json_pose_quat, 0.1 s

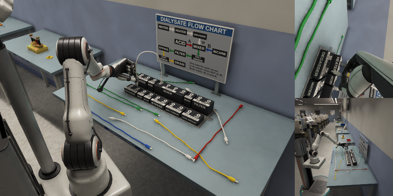R 582 444 110, 77 -45 -46, 51 86 1, 0, tips 25 57 154, 27 73 156, 9 64 89, -14 61 80, -31 59 73. Base. Camera -53 -631 836, 44 69 -57, 82 -57 -5
{"arm": {"position": [0.582, 0.444, 0.110], "rotation": [0.502, 0.230, 0.823, -0.132], "gripper": 0.000, "thumb": [0.025, 0.057, 0.154], "index": [0.027, 0.073, 0.156], "middle": [0.009, 0.064, 0.089], "ring": [-0.014, 0.061, 0.080], "little": [-0.031, 0.059, 0.073]}, "base": [0.000, 0.000, 0.000]}

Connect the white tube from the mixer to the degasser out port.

{"arm": {"rotation": [0.505, 0.228, 0.822, -0.134], "thumb": [0.027, 0.073, 0.145], "index": [0.030, 0.057, 0.146], "middle": [0.009, 0.063, 0.090], "ring": [-0.015, 0.061, 0.079], "little": [-0.030, 0.059, 0.073]}}
